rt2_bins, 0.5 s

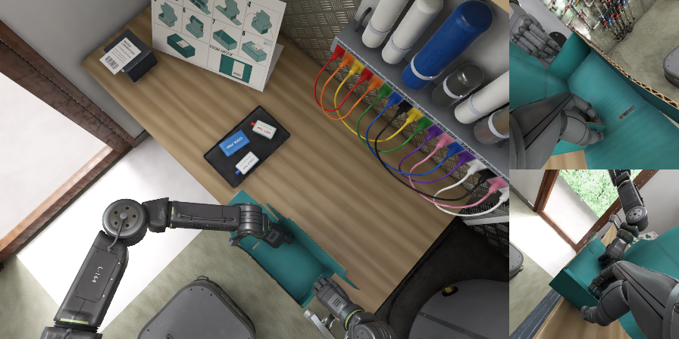R 527 -111 84, 5 2 -100, 1 100 2, 27, tips 13 19 104, 18 59 106, 4 59 105, -10 60 102, -23 62 91. L 548 106 13, 13 19 -97, -12 98 17, 0, tips 10 -31 105, 19 -41 100, 4 -42 97, -5 -103 97, -24 -88 86. Base. Camera 492 118 1059, 16 15 -98, 70 -72 0

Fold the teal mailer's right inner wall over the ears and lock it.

0 129 128 150 128 128 128 161 128 128 128 127 125 127 128 125 126 128 128 128 128 128 128 129 128 128 128 128 128 255 128 128 128 128 128 128 128 128 128 128 128 128 128 128 128 128 128 128
